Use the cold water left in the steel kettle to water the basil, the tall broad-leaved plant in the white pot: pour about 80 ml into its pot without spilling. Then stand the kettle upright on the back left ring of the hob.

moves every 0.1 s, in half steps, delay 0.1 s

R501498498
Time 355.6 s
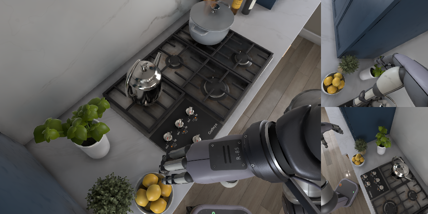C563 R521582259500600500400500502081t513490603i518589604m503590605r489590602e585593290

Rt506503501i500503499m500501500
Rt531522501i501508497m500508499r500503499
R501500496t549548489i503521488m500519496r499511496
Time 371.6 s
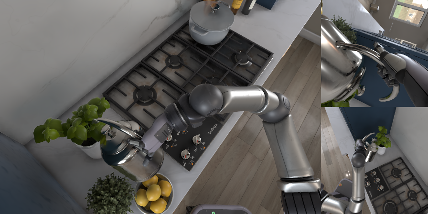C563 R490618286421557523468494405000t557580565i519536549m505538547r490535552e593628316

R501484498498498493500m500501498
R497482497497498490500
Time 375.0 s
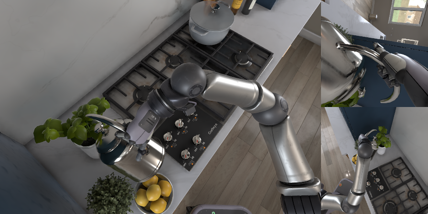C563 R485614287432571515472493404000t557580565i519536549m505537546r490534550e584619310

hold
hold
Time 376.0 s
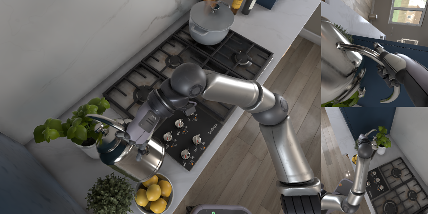C563 R486614287432571515472493404000t557580565i519536549m505537546r490534550e584619310

hold
hold
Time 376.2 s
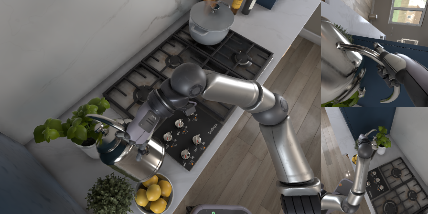C563 R486614287432571515472493404000t557580565i519536549m505537546r490534550e584619310

hold
hold
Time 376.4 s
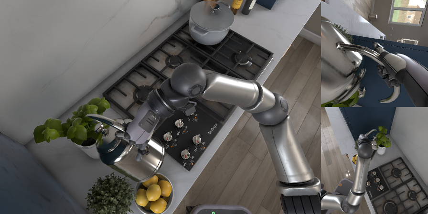C563 R486614287432571515472493404000t557580565i519536549m505537546r490534550e584619310

hold
hold
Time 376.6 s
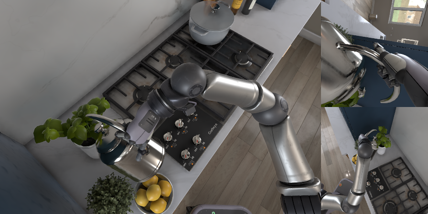C563 R486614287432571515472493404000t557580565i519536549m505537546r490534550e584619310

hold
hold
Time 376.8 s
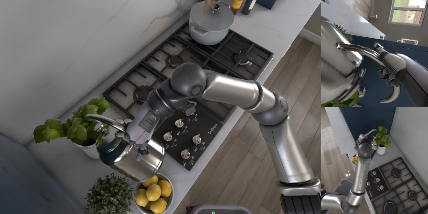C563 R486614287432571515472493404000t557580565i519536549m505537546r490534550e584619310

hold
hold
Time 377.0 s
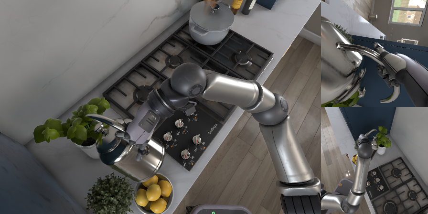C563 R486613287432571515472493404000t557580565i519536549m505537546r490534550e584619310

hold
hold
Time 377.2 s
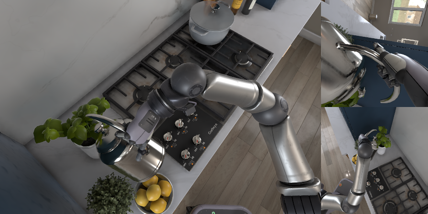C563 R486613287432571515472493404000t557580565i519536549m505537546r490534550e584619310

hold
hold
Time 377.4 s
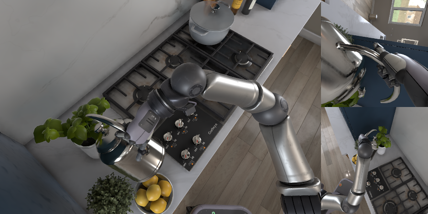C563 R486613287432571515472493404000t557580565i519536549m505537546r490534550e584619310

R508492494
R513496494503500505500
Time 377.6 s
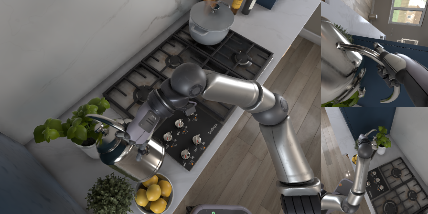C563 R486614287432571515472493404000t557580565i519536549m505537546r490534550e584619310

R520502492505500510500
R527508490507500517500
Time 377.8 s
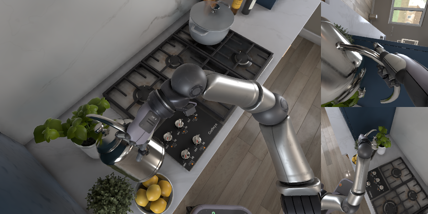C563 R486614287430570516472494404000t557580565i519536549m505537546r490534550e585620311

R536512487507500522500
R549514481509500524500
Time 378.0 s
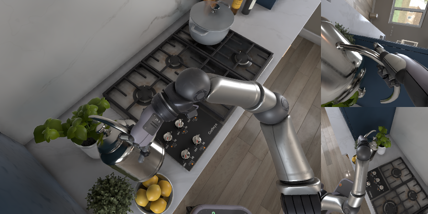C563 R488616287427566517472494404000t557580565i519536549m505537546r490534550e589623314

R561512474509500522500r500500498
R572506469507500517500
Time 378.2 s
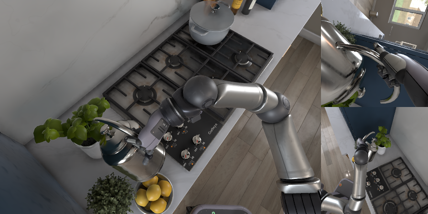C563 R492618285422560519472494404000t557580565i519536549m505537546r490534550e594628316

R581498466504500514500
R593486468501502515500
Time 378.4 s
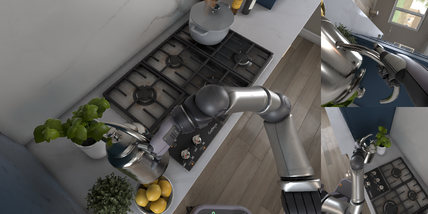C563 R498619283419555520472495404000t557580565i519536549m505537546r490534550e598633318

R600478479501506517500
R583476522501514515500
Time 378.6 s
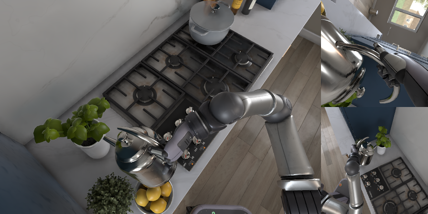C563 R506618281417551521472494404000t557580565i519536549m505537546r490534550e603639320

R557480570501522509500
R522486609501524504500
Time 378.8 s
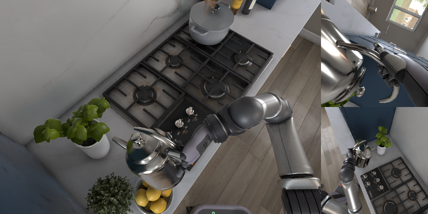C563 R513616283416548525468492406000t556581564i519536549m505537546r490534551e606644320

R497492626501524503500
R486496628503522503500
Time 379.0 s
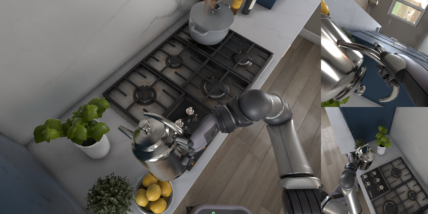C563 R514616294417547531461491408000t556581564i519536548m505537546r490534551e607647320

R481498624505520504500
R478502621505520504500r500501497
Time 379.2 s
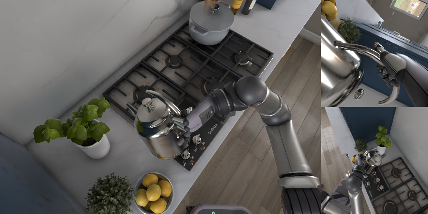C563 R513616307419546537455491411000t556581564i519536548m505537546r490534550e608648320

R474506620505520504500
R470512619505522504500
